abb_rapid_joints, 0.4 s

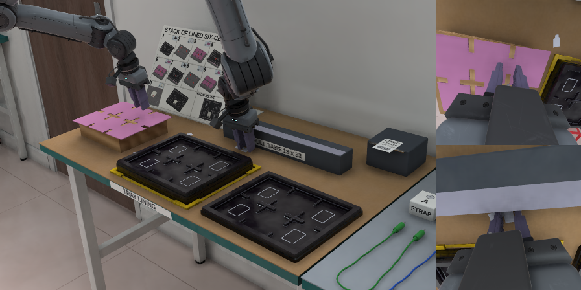R joints 10 14 -55 76 -14 -61 62, 374 -49 15, 22 2 -98, 11 -99 0, 25. L joints -27 40 -13 113 -38 -56 70, 268 299 102, 21 0 -98, 0 -100 0, 24. Torso joints 653. Base. Camera -727 -1087 732, 62 66 -42, 70 -71 -7
T_ROB_R: MoveAbsJ [10.3,14.2,-54.8,75.6,-14.1,-60.7,62.3], vmax, fine, tool0;
T_ROB_R: g_MoveTo 24.8;
T_ROB_L: MoveAbsJ [-27.2,40.1,-13.1,112.6,-37.6,-55.7,70.0], vmax, fine, tool0;
T_ROB_L: g_MoveTo 23.7;
Set_torso [653.2];
Set_base [0.0,0.0,0.0];

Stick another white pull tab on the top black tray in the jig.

T_ROB_R: MoveAbsJ [10.3,14.2,-54.9,75.4,-14.0,-60.5,62.3], vmax, fine, tool0;
T_ROB_R: g_MoveTo 15.9;
T_ROB_L: MoveAbsJ [-27.2,40.1,-13.0,112.6,-37.7,-55.7,70.0], vmax, fine, tool0;
